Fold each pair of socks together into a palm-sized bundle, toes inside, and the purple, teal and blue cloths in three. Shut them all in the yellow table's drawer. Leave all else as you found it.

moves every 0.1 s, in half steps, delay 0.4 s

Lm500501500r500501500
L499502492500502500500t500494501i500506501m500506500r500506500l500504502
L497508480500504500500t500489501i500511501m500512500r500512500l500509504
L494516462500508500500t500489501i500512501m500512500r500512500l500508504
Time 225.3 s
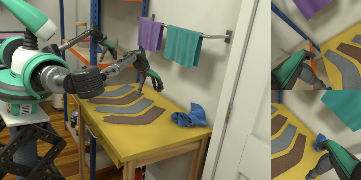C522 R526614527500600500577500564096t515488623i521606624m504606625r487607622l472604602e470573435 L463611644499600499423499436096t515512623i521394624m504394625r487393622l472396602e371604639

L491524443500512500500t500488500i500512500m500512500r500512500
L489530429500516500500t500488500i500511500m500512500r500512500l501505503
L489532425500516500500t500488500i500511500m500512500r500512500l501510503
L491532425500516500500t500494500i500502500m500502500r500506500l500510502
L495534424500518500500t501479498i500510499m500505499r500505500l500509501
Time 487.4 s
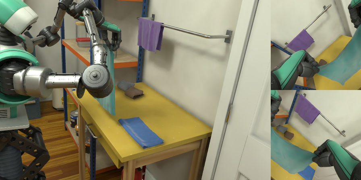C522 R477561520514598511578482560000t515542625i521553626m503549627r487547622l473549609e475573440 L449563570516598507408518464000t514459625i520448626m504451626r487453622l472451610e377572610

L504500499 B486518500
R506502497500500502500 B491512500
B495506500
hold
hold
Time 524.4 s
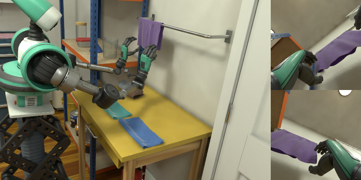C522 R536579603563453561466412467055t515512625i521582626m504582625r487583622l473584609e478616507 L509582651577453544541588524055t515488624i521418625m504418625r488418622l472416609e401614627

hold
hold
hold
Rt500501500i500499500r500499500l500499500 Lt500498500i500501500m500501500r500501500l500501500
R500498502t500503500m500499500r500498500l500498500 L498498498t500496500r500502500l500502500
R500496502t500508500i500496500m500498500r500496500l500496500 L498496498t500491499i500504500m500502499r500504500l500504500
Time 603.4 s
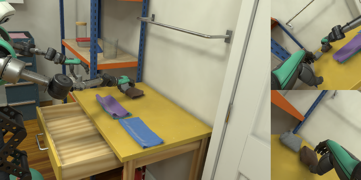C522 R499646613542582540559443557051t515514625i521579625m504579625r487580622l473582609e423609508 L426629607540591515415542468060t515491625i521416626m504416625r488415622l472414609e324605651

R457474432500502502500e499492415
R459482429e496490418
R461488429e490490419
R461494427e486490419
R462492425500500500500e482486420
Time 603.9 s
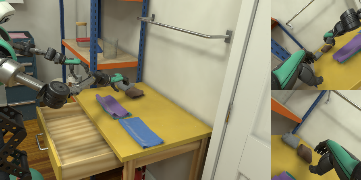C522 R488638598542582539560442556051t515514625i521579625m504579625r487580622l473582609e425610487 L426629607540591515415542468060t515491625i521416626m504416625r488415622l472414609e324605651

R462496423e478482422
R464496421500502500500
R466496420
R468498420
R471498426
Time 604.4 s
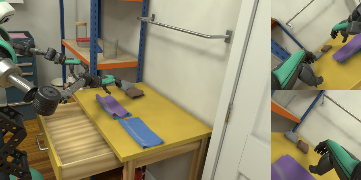C522 R478636579543582539560442555051t515514625i521579625m504579625r487580622l473582609e422608466 L426629607539591515415542468060t515491625i521416626m504416625r488415622l472414609e324605651

R479500440
R486500460
R493500481
hold
hold
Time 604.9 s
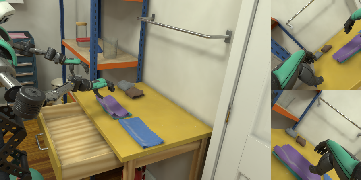C522 R470635559543581539561442554051t515514625i521579625m504579625r487580622l473582609e414601446 L426629607540591515415542468060t515491625i521416626m504416625r488415622l472414609e324605651

B500500499
B500497489
B501493472
B501488454
R503502493 B501485443
B501483440
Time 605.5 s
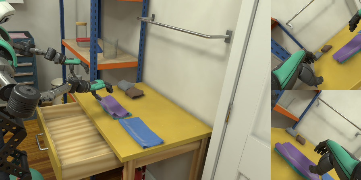C522 R469635555543582539561442554051t515514625i521579625m504579625r487580622l473582609e411598442 L426629607540591515415542468060t515491625i521416626m504416625r488415622l472414609e324605651

B501485445
B501489458
B500495476
hold
hold
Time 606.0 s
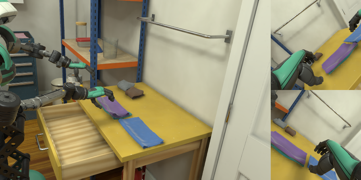C522 R474635527548582531569442544051t515514625i521579625m504579625r487580622l473582609e399598424 L440629584541591508411542482060t515491625i521416626m504416625r488415622l472414609e346605644

hold
hold
hold
hold
hold
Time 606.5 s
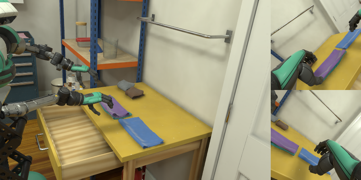C522 R474635512551582527572442538051t515514625i521579625m504579625r487580622l473582609e391598416 L445629573542591505410542489060t515491625i521416626m504416625r488415622l472414609e357605640

hold
L504500512500498498500t500496500i500502500m500503500r500503500l500505500
L508502527500496498500t500495500i500504500m500505500r500505500l500506500
L515504548501492496500t500495500r500505500l500506500
L520506564501490494500t500496500i500504500m500505500r500505500l500506500
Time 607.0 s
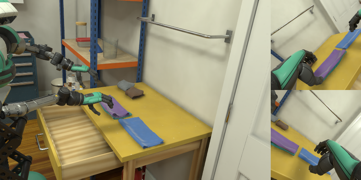C522 R474635512551582527572442538051t515514625i521579625m504579625r487580622l473582609e391598416 L445629572542591505410542489060t515491625i521416626m504416625r488415622l472414609e357605640

L525506573501488494500t500496500i500505500m500505500r500505500l500506500
L527506575501488494500t500496500i500505500m500505500r500505500l500506500
L531508572501488494500t500496500i500506500m500505500r500505500l500506500
L533510572501488494500t500496500i500506500m500505500r500505500l500506500e485490510
L535510570501490496500t500496500i500507500m500505500r500505500l500506500
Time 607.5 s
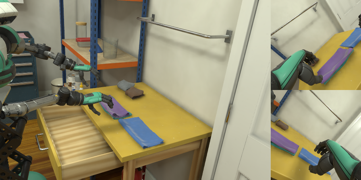C522 R474635512551582527572442538051t515514625i521579625m504579625r487580622l473582609e391598416 L448630581544589508412545485050t515486625i521420626m504421625r488421622l472421609e352605642

L537508569501490496500t500495500i500507500m500505500r500505500l500505500
L541510569500488498500t500495500i500507500m500505500r500505500l500505500
L545510568500488498500t500495500i500507500m500505500r500505500l500505500
L547510568502488498500t500495500i500507500m500505500r500505500l500505500
L549510567502488498500t500495499i500507499m500505500r500505500l500505500
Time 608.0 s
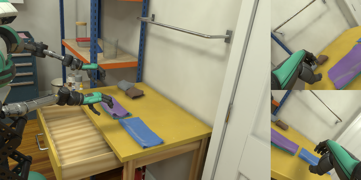C522 R474635512551582527572442538051t515514625i521579625m504579625r487580622l473582609e391598416 L455632599547587513416549477037t515481625i521428626m504428625r488428622l472430609e348603645

L551512567502488498500t500495500i500507499m500505500r500505500l500505500e523500490
L550512565500488498500t500495500i500506500m500505500r500505500l500505500e526498488
L550514561500490498500i500505500m500505500r500505500l501505500
L551514557502490498500t500495500i500505500m500505500r500505500l501505500
L551518553502492500500t500495500i500505500m500505500r500506500l500504500
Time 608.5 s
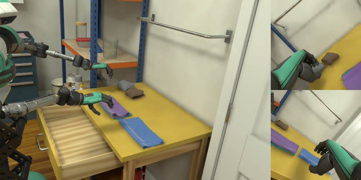C522 R474635512551582527572442538051t515514625i521579625m504579625r487580622l473582609e391598416 L468635619547586519420551468020t515473624i521440626m504436625r488436622l472438609e350604644

L548520547500494500500t500495500m500505500r500506500l500503500
L547526543500494498500t500495500m500505500r500505500
L549532541500494498500t500495500m500504500
L546536536t500495500
L537536529502496500500t500498499i500501499
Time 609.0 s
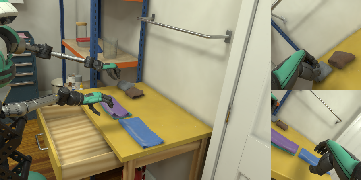C522 R474635512551582527572442538051t515514625i521579625m504579625r487580622l473582609e391598416 L481639635546586523423551461005t515466625i521447626m504444625r488444622l473446609e358604639

L522534515t500493498i500504498m501502499
L509530505t501489496i499506497m501503498
L502530502t501488496i499507498e506504489
L500528502t502485494i499512495m500504498r500504500l500504500
L502524500t502484494i499513495
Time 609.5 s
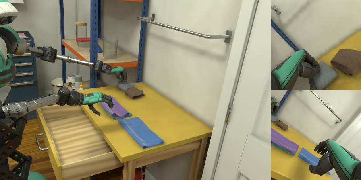C522 R474635512551582527572442538051t515514625i521579625m504579625r487580622l473582609e391598416 L493648646545586525425551458000t515460625i521449626m504449625r488449622l473447609e368606631

L500524498t502485494
L500518500
L500512500
hold
hold
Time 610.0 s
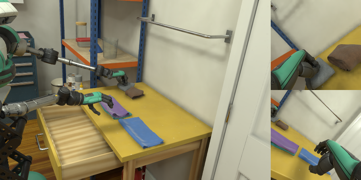C522 R474635512551582527572442538051t515514625i521579625m504579625r487580622l473582609e391598416 L494655646545586526426552458000t514457623i522450625m504451624r488451622l472450609e371608627

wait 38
L493504497
L485504492498502500500
L472504486498504500500
L461504482500504500500
L454502479500504500500
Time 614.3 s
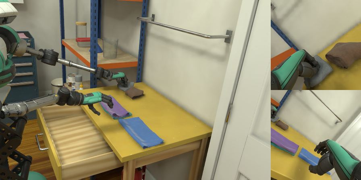C522 R474635512551582527572442538051t515514625i521579625m504579625r487580622l473582609e391598416 L494657646545586526426552458000t514456623i522450626m504452624r488452622l472451609e371609626

L454502477500506500500
L454500477500506500500
L454500475500506500500e460496530
L456500476
L458500478498504502500
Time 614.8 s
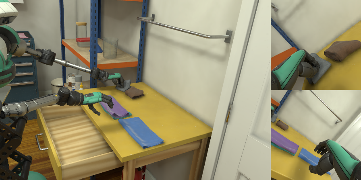C522 R474635512551582527572442538051t515514625i521579625m504579625r487580622l473582609e391598416 L487658642546585524425552460000t514456623i522450626m504452624r488452622l472451609e363611632

L467498483498504502500
L478498489500504500500
L489500494
hold
Li498509496r500497500l500496500
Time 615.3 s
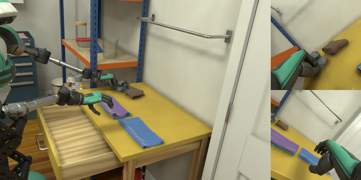C522 R474635512551582527572442538051t515514625i521579625m504579625r487580622l473582609e391598416 L475658636547586522423552463000t514456623i522450626m504452624r488452622l472451609e353611639

Lt502490496i499508497m500502499
Lt501499499i500502499m500499500
L500500500t500500499m500499501
hold
L502502500
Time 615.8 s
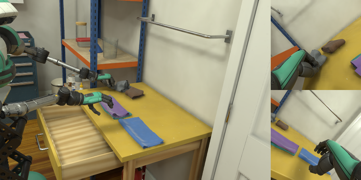C522 R474635512551582527572442538051t515514625i521579625m504579625r487580622l473582609e391598416 L472658635547586522422552464000t514456623i521449626m504452624r488452622l473451609e350611640

hold
hold
hold
L500492502500498500500
L502486502502496498500
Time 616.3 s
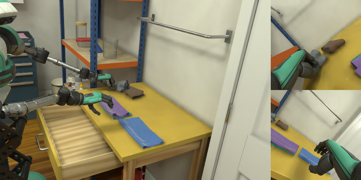C522 R474635512551582527572442538051t515514625i521579625m504579625r487580622l473582609e391598416 L472658635547586521422552464000t515458623i522449626m504451625r488450622l472447609e351611640

L509476505501494496500
L513474506501494496500
L520474509501492496500
L522478511502490498500
L527482516502488498500
L531486518502490498500
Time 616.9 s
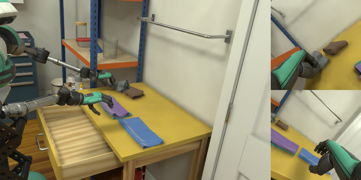C522 R474635512551582527572442538051t515514625i521579625m504579625r487580622l473582609e391598416 L473656635548585523424553463000t515459623i522449626m504451625r488450622l472447609e351611640

L531494520502492498500
L529496520502494498500e528496484
L530500522502494498500e528496482
L530504522502496498500t501495499i499507498m500501499r500504500l500504500e527498480
L528506522502498498500t502489496i499510496m500503498e525500480
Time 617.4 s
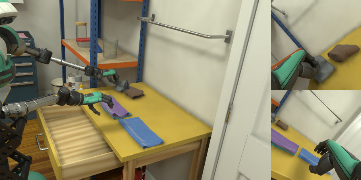C522 R474635512551582527572442538051t515514625i521579625m504579625r487580622l473582609e391598416 L481650639547583529429555457000t515459623i522449626m504451625r488450622l472447609e357611637

L525508520t502484495i498513495m500504498e522498483
L521512521
L519516521
L515516516
L509512509
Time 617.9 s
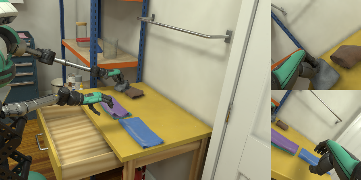C522 R474635512551582527572442538051t515514625i521579625m504579625r487580622l473582609e391598416 L488651645548582531431557455000t515458623i522450625m504451624r488452622l472450609e364610632

L505506503m501504498
hold
hold
L498500500500498500500
hold
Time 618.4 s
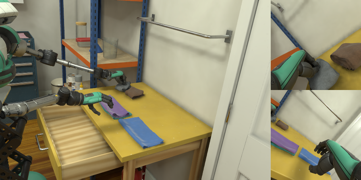C522 R474635512551582527572442538051t515514625i521579625m504579625r487580622l473582609e391598416 L492655649548582531431557455000t514456623i522451625m503451625r488453622l472451609e369611627

L500500500
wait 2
L503502504
L505506505
L509508509
L512508510
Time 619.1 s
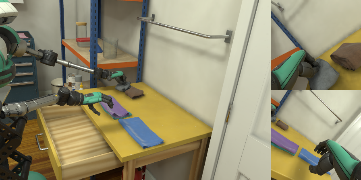C522 R474635512551582527572442538051t515514625i521579625m504579625r487580622l473582609e391598416 L492655649547582532432557454000t514456623i522451625m504451625r488453622l472451609e369611627

L512506512
L512504512t503486494
L512502514
L514504514
L515504516
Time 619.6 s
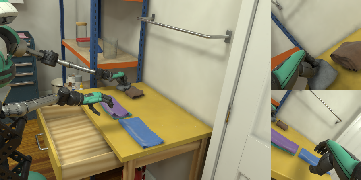C522 R474635512551582527572442538051t515514625i521579625m504579625r487580622l473582609e391598416 L494657651547582532432557454000t514456623i522451625m504452625r488453622l472451609e371611625

L514502514
L512500514
L510502513
L509502509
hold
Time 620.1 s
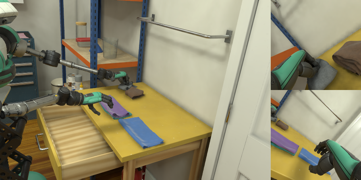C522 R474635512551582527572442538051t515514625i521579625m504579625r487580622l473582609e391598416 L498657655547582532432557454000t514456623i522451625m504452624r488453622l472451609e376609620

hold
hold
hold
hold
L498502498
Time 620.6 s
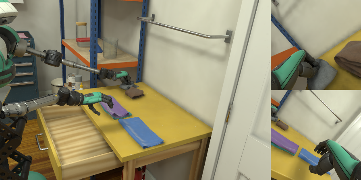C522 R474635512551582527572442538051t515514625i521579625m504579625r487580622l473582609e391598416 L500657657547582532432557454000t514456623i522451625m504452624r488453622l472451609e381607614

L493500497
L489502492500502500500
L482502487
L480500485500502500500
L479500483500502500500
L479500483500504500500
L479502483
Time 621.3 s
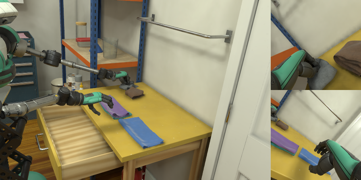C522 R474635512551582527572442538051t515514625i521579625m504579625r487580622l473582609e391598416 L499657656548582532432557455000t514456623i522451625m504452625r488453622l472451609e378608618

L479500483
L481500483498502500500
L484500488e484498517
L491500493
L495500497
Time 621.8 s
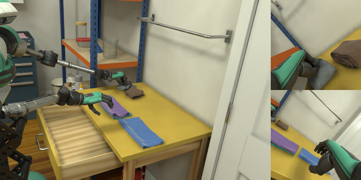C522 R474635512551582527572442538051t515514625i521579625m504579625r487580622l473582609e391598416 L493657651548582531431557456000t514456623i522451625m504452625r488453622l472451609e370611625

hold
hold
hold
hold
L500492502
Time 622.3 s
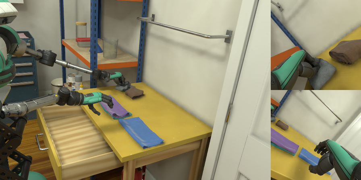C522 R474635512551582527572442538051t515514625i521579625m504579625r487580622l473582609e391598416 L490657649549582530430557457000t514456623i522451625m504452625r488453622l472451609e367612629

L502482502
L502468500
L498456498498498502500
L491450495495496507500
L486450488492492513500
L481456483489490518500
L478460477487490518500
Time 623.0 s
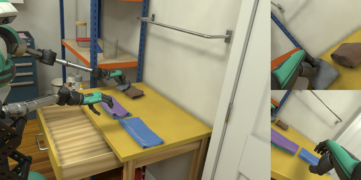C522 R474635512551582527572442538051t515514625i521579625m504579625r487580622l473582609e391598416 L490654649548582530430557457000t514456623i522451625m504452625r488453622l472451609e366611630

L476468475487490520500t502492497i498505498m500501499r500496499l500496500e505474509
L474474474487490520500
L478484477488492516500t502494498i499504498r500496500
L483490482490494512500t501498499i500502499m500499500
Lt501499499i500501499
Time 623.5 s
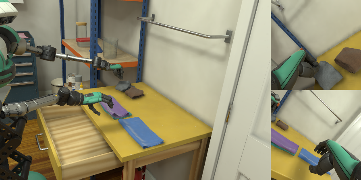C522 R474635512551582527572442538051t515514625i521579625m504579625r487580622l473582609e391598416 L486642645535590525428543446000t514456623i522451625m504452625r488453622l472451609e366605633

L497498496t501500500i501500500
Lt501498499
Li500499500
Lt501498499
R507498503 L502498502500496502500t501505500i501492501m500494501r499493501l499493501
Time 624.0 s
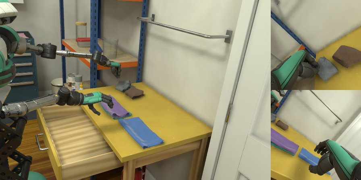C522 R474635512551582527572442538051t515514625i521579625m504579625r487580622l473582609e391598416 L481639640524595520427531439000t513458623i521451625m504450625r488449622l472447609e367602634

R517496507498500502500 L505498503500494502500t501518501i502479502m499480502r500485501l498484502
R532494513497500507500 L509498505498492500500t501526500i501470501m500477500r500474500l500475500
R545490515495502507500 L511498506498488500500t500523500i500476500r501481499l500481500
R549488519495502507500 L513496506498486502500i499485498m501487499
R549490519495500507500 L511496506498486502500t500505500i499494499r500494499l501493499
R537492515497500507500 L509498505498490502500l501496499
R524492511 L504500501498494502500
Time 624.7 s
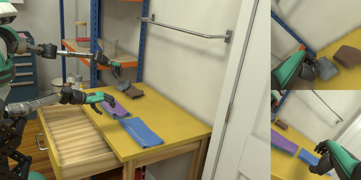C522 R477635514549583526573444539051t515514625i521579625m504579625r487580622l473582609e394599418 L482639641523595520429530437024t514473624i523435627m503434626r487435623l471432611e369601633

R511496504 L502498502t501499501i499501500
R502498502500500500500 L500498500500498500500
hold
R500498500
hold
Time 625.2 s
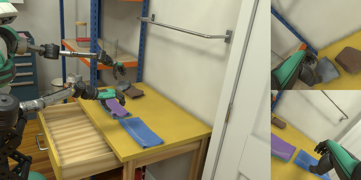C522 R488633518544587523577450540051t515514625i521579625m504579625r487580622l473582609e401600425 L484639642519596520435527429051t514487624i522420626m504421625r488421621l472419609e374600628

L500498500
hold
R500498500e502502498 L500496500e499504506
Re503508495 L498496500e500512510
R500498500e505516495 Le500520512
Re505518493 Le502522514
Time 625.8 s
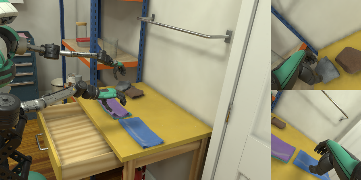C522 R488632518544587523577450540051t515514625i521579625m504579625r487580622l473582609e402600425 L484639642518596520435527429050t515486625i521421626m504421625r488421621l472418609e374600628

Re507522493 Le504526514
Re507526495 Le504530516
Re509528495 Le506532515
Re509530495 Le506534515
Re510532497 Le508534515
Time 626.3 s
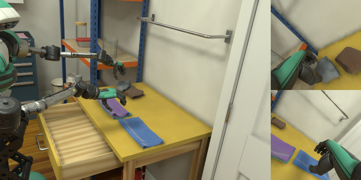C522 R488632518544587523577450540051t515514625i521579625m504579625r487580622l473582609e403603424 L484638642518596520435527429050t515486625i521421626m504421625r488421621l472418609e375603630

Re510530497 Le508532513
Re510528497 Le508530511
R500498500e510526499 L498498500e508528511
Re508524499 L498500500e507524509
R500500500e506518499 L500502500e505518505
